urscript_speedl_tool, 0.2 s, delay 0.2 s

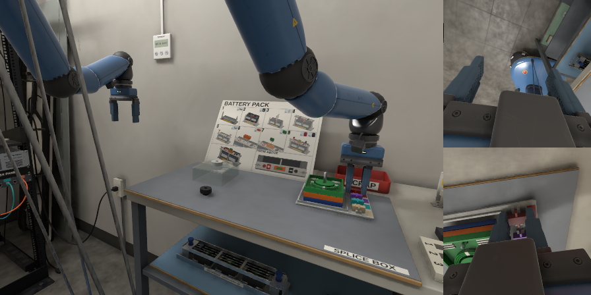R 377 225 599, 1 100 1, 89 -1 -45, 26. L -391 83 942, 0 100 0, 94 0 -33, 94. Base. Camera 261, 1 20 98, 100 -3 0

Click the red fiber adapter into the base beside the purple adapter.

speedl(in_tool([0.001, 0.000, 0.009, -0.02, 0.01, 0.00]), a=5) # right
rq_move(145) # right
speedl(in_tool([0.000, 0.000, 0.000, 0.00, 0.00, 0.00]), a=5) # left
rq_move(0) # left
set_base([0.000, 0.000, 0.00])
